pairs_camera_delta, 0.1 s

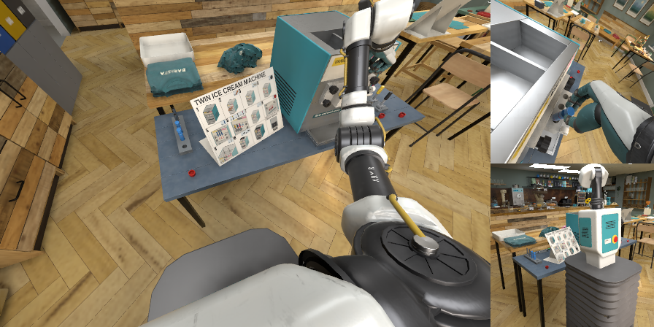R 420 -330 597, -10 33 94, 94 -29 20, 12, tips 15 33 124, 24 60 125, 6 60 125, -10 43 56, -22 42 51. Base. Head -20 52. Camera 1363, 3 -55 -84

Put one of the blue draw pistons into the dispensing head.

position x=+1 y=+4 z=+4 grip=-12 thumb thumb_x=+2 thumb_y=+14 thumb_z=-5 index index_x=-3 index_y=-10 index_z=-4 middle middle_x=+0 middle_y=-6 middle_z=-3 ring ring_x=+0 ring_y=+0 ring_z=+0 little little_x=+0 little_y=+0 little_z=+0 | base forward=+0 left=+0 turn_left=+0.0
